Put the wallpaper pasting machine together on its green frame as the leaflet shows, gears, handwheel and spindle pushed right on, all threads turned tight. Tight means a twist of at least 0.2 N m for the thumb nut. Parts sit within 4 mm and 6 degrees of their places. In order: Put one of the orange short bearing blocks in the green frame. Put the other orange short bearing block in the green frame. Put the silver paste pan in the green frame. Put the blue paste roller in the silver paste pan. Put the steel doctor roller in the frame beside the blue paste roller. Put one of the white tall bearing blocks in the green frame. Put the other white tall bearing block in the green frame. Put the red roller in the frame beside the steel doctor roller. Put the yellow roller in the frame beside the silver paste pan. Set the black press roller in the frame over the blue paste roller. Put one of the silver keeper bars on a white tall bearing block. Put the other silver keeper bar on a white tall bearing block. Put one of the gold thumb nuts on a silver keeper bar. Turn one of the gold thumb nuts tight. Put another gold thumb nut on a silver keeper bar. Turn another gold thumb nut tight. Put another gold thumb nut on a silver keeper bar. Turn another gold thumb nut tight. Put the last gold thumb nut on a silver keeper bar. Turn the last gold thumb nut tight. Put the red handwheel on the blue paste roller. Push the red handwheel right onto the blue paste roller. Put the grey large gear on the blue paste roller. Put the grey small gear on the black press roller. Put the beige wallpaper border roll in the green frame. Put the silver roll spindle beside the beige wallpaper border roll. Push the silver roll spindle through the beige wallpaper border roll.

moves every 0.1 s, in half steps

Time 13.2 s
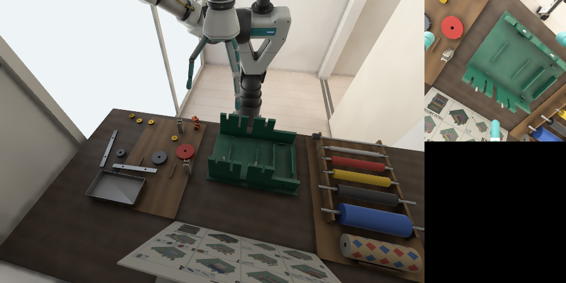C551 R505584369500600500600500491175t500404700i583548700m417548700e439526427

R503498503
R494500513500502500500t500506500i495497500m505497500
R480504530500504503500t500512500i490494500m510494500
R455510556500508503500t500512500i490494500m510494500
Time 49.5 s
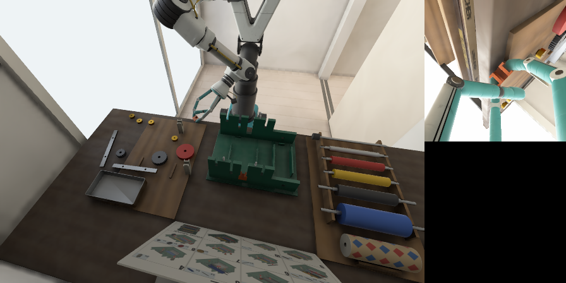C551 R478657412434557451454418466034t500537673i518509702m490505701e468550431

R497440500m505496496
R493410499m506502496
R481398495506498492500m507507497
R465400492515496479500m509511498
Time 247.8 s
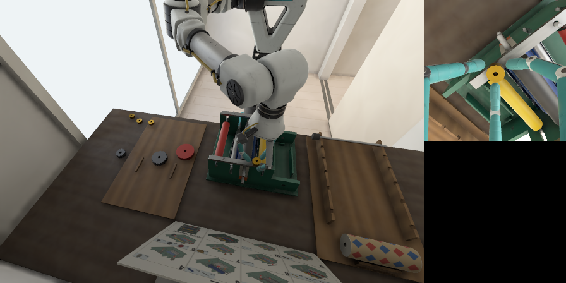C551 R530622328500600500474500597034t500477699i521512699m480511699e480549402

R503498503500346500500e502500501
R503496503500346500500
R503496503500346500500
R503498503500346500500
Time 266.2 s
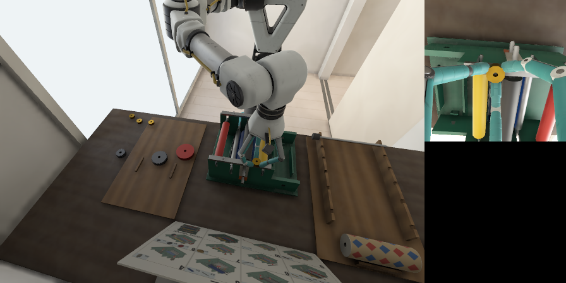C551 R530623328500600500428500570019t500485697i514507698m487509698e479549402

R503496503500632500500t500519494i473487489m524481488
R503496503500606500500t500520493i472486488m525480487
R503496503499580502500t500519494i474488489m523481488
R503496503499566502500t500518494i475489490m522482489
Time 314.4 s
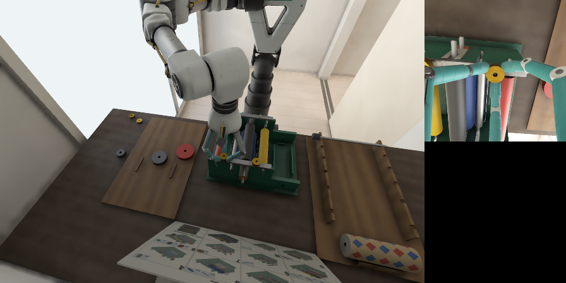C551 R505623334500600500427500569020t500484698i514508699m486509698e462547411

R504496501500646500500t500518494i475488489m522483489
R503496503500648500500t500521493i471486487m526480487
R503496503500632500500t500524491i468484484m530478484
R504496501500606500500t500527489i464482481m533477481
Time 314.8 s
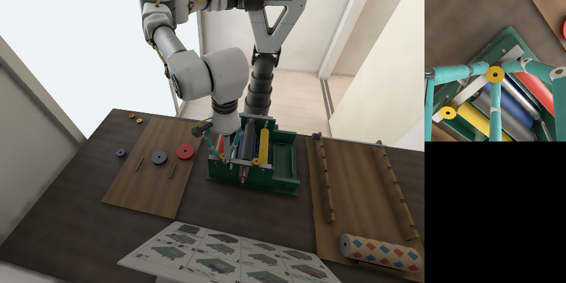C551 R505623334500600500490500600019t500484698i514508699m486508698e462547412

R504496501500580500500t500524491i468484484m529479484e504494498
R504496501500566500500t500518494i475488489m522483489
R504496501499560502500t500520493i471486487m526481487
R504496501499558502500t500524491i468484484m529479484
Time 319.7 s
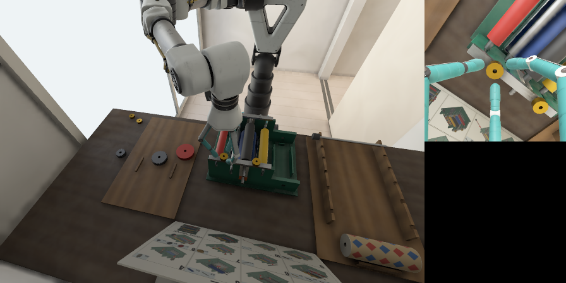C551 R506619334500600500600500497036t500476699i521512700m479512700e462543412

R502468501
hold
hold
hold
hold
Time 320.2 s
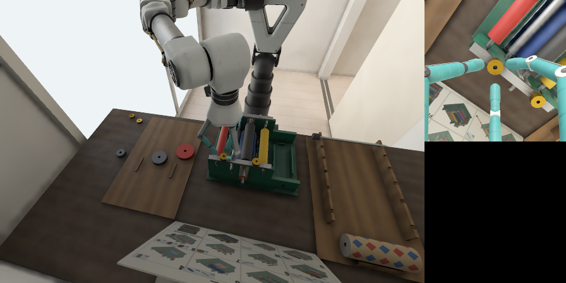C551 R505617334500600500600500497036t500476699i521512700m479512699e462542412

R504488501
R504480501
R504474501
R503474503
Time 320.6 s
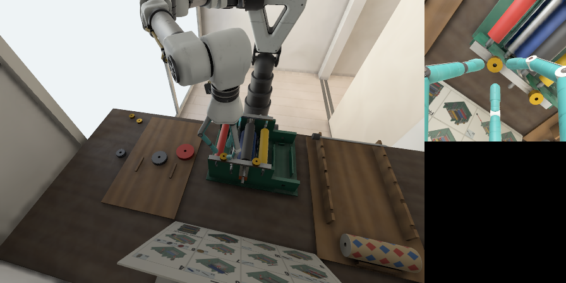C551 R506614333500600500600500497036t500476699i521512700m479512699e463541412

R502480501
hold
hold
hold
hold
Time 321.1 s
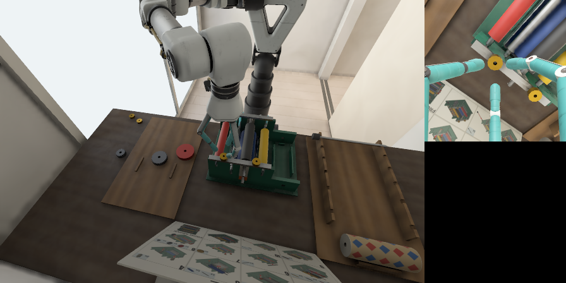C551 R505612333500600500600500497036t500476699i521512700m479512699e463540412

B497500495
B488501482
B476502465
B465502450
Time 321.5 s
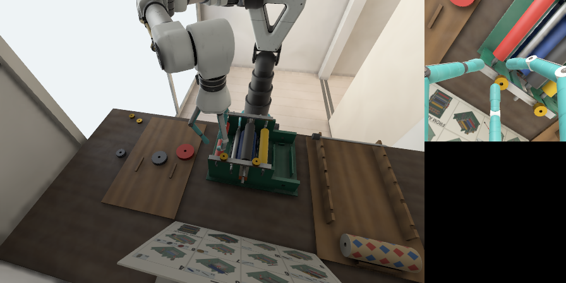C551 R497613344500600501599500490036t500476699i521512700m479512699e460540422

B459503440
B458504438
B462504443
B470502456
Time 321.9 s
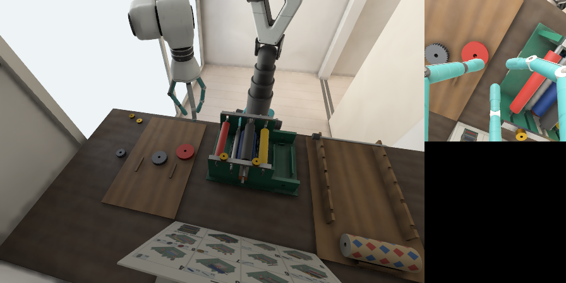C551 R478612375500600500596500473036t500476699i521512700m479512699e456540457

B482501473
hold
hold
hold
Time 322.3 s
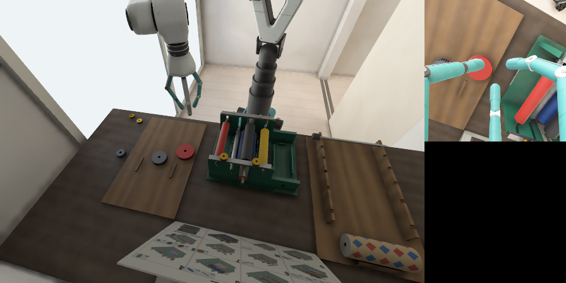C551 R476613379500600500595500470036t500476699i521512700m479512699e456540467

hold
hold
hold
hold
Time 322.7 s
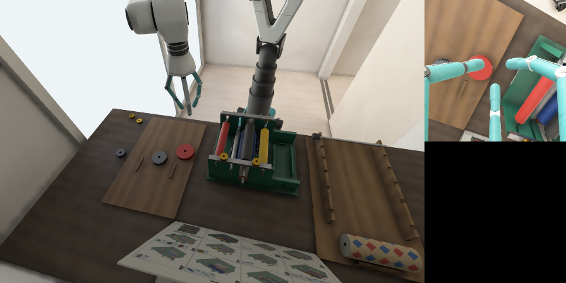C551 R476612380500600500595500470036t500476699i521512700m479512699e456540467

hold
R494502508500486500500t500498500i502501500m498501500
R483508511500470500500t500497500i503502500m497502500
R463516519500448500500t500497500
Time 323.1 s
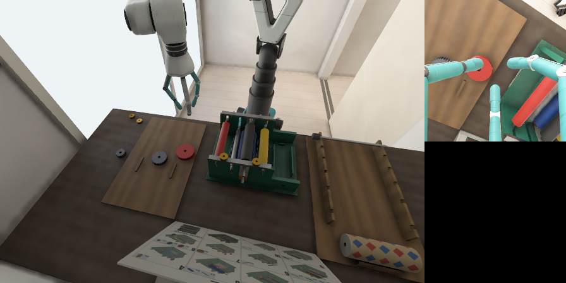C551 R474613381500600500598500479041t500474699i523513700m477513699e455540468

R451522524500428500500
R439528529500412500500
R435532534500404500500
R431532536500400500500
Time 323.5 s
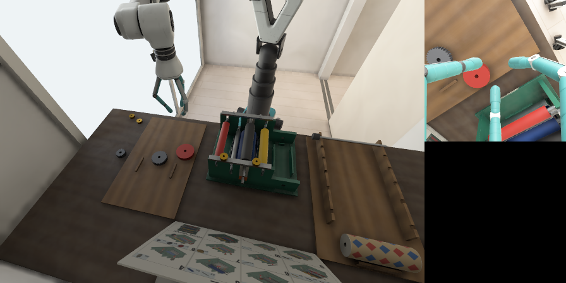C551 R464618385501600501596499527043t500473699i524514700m476514699e450543472

R431532536499398502500
R429532535499396502500
R431534536500396500500
R429532535500396500500
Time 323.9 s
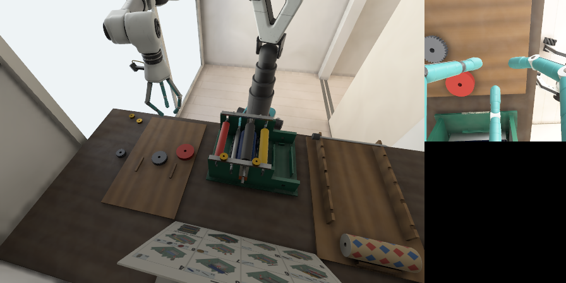C551 R452624391500600500566500575043t500473699i524514700m476514699e446547479

R429532535500396500500
R429532535499396502500
R431532536499396502500
R431532536500396500500
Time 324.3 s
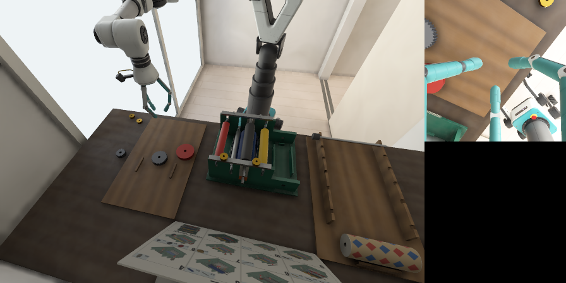C551 R440629396500600500514500599043t500473699i524514700m476514699e442551485

R431534536500398500500
R431534536500398500500e488514524
R429532535499396502500e488516524
R428532536499396502500e489516522
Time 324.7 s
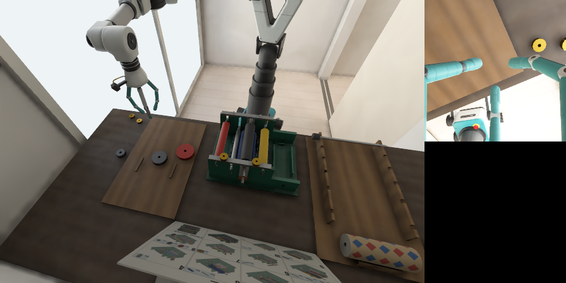C551 R430635401500600500465500594043t500473699i524514700m476514699e440553490

R431532536499396502500
R429532537500396500500
R432532534500398500500
R435532534500404500500
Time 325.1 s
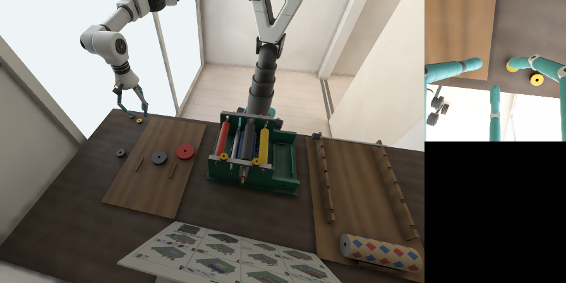C551 R418640406500600500419500559043t500473699i524514700m476514699e438556493

R443534530499414502500
R461538522499440502500
R480542512499466502500
R495532503
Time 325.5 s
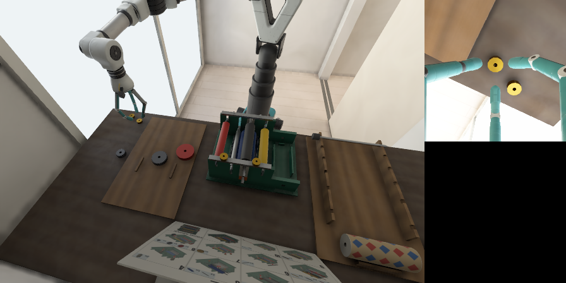C551 R410647410500600500403500524043t500473699i524514700m476514699e438560495

hold
hold
hold
hold
R504512501
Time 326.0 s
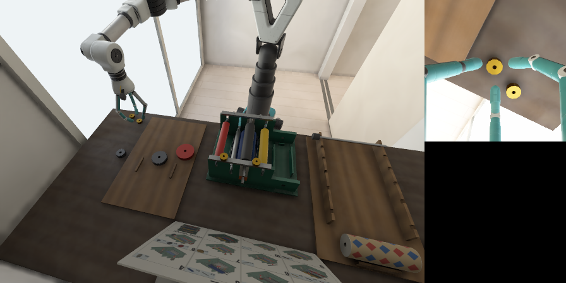C551 R410649410500600500403500522043t500473699i524514700m476514699e438561495

R506524502
R506532502502498501500
R504530501
R503520503
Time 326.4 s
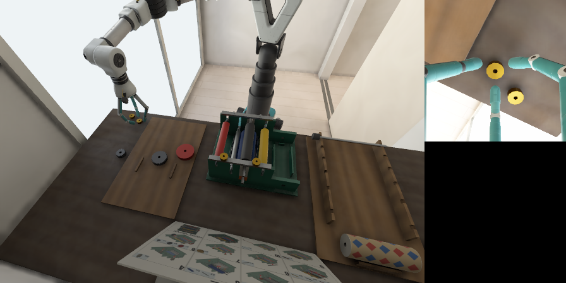C551 R410654410500600500402500522043t500473699i524514700m476514699e438563494

R503510503
hold
hold
hold
Rt500505500i495497500m505497500
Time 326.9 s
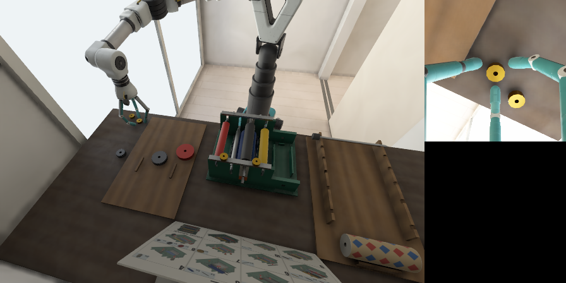C551 R410656410500600500402500522043t500473699i524514700m476514699e438564494

Rt500511500i490494500m510494500
Rt500503500i498499500m501499500
Rt500505499i493496498m507496498
Rt500502500i497498500m502499500
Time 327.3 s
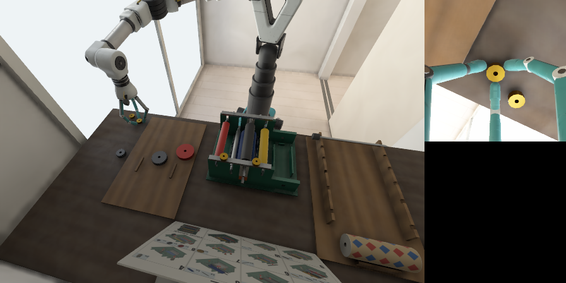C551 R410656410500600500402500522028t500480699i517510699m482510699e438564494

Rt500504500i496498500m503498500
Rt500501500
Rt500506498i491495496m509495497
Rt500512496i484490493m516491494
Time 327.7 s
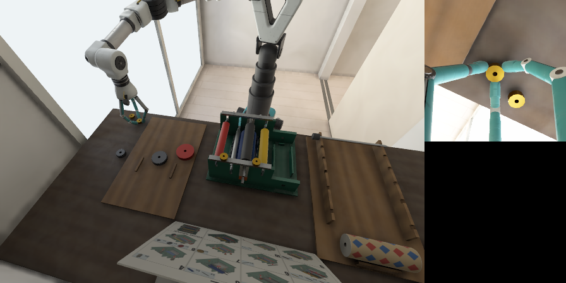C551 R410656410500600500402500522021t500483699i514508699m485508699e438564494

Rt500514495i482489492m518490493
Ri483490493
hold
Rt500512496
Rt500507498i489493496m511493496
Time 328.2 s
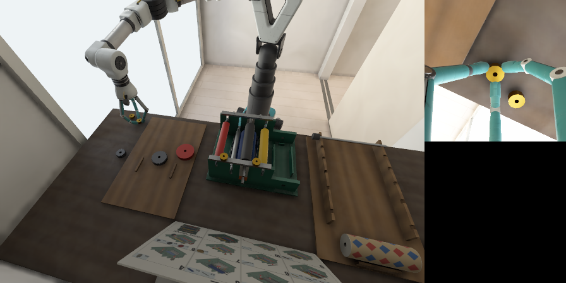C551 R410656410500600500402500522020t500484698i514508699m486508699e438564494

hold
hold
R503474500
R504452501
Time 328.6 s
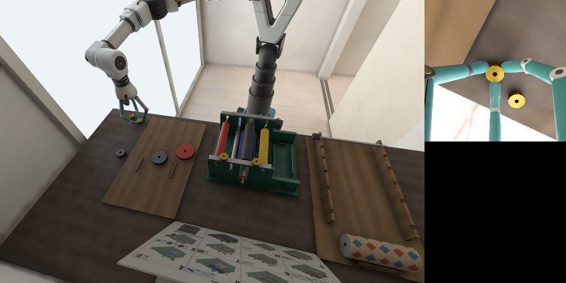C551 R410655410500600500402500522021t500483699i514508699m485508699e438564494

R506424500
R513406500
R528390495500496500500
R550384490500488500500
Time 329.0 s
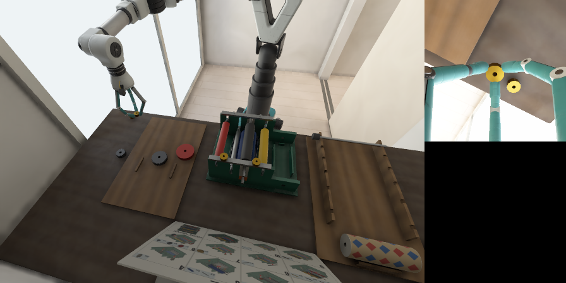C551 R411642410499600500402500521021t500483699i514508699m485508699e437558496

R588402482500470500500
R624428474500454500500e504464493
R650454467502440501500
R663466465502432501500
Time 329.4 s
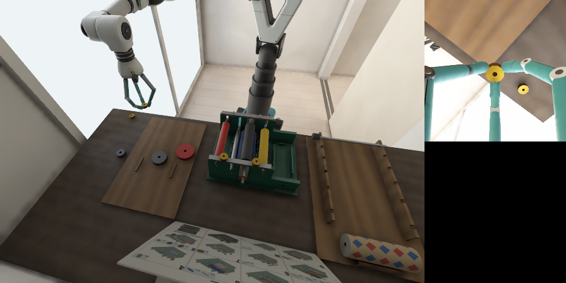C551 R428629406499600499400499500021t500483699i514508699m485508699e437551495

R667472463503430500500m512494496
R670474463501428498500
R670474463501428498500
R670474463500428500500
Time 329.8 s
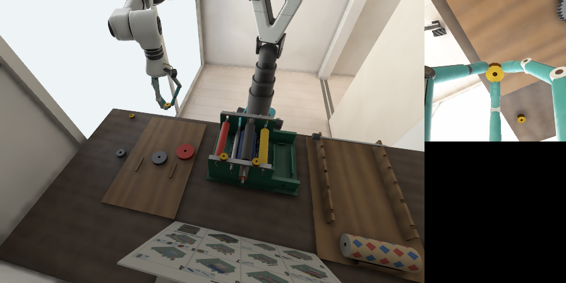C551 R455625400499600500408499461021t500483699i514508699m485508699e441549488

R669474464500428500500
R669474464500428500500e545486425
R670474463500428500500e553488419
R670474463500430500500e561486415
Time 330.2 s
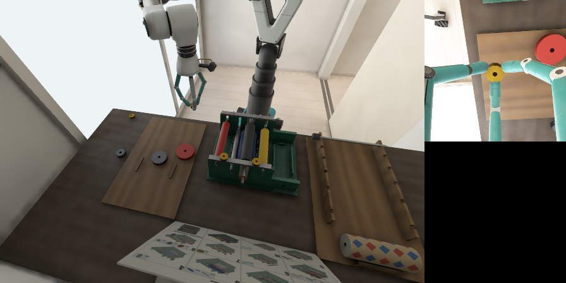C551 R482621394498600499431498428021t500483699i514508699m485508699e448546476

R670474463500430500500e568490413
R667474463500430500500e575490414
R667474463500428500500e582490415
R667474463500428500500e592488415
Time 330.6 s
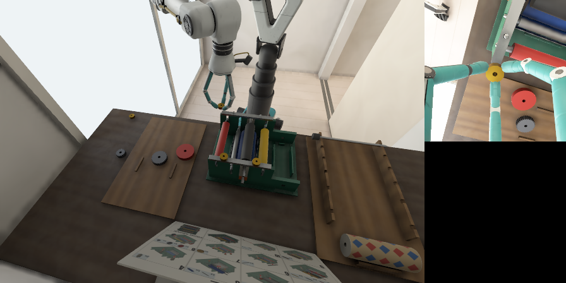C551 R508617387498600499464498407021t500483699i514508699m485508699e460544461

R666476464500430500500
R660478465498432499500
R635488473498444499500
R603500480498456499500
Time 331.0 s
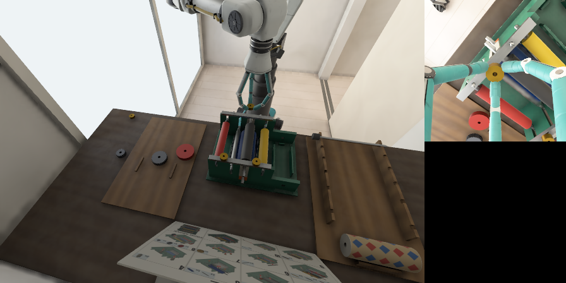C551 R534614381499600498502499400021t500483699i514508699m486508699e476543449

R563518487500474500500
R531532494
R511530499
R504518501497498500500i488494496m512493495
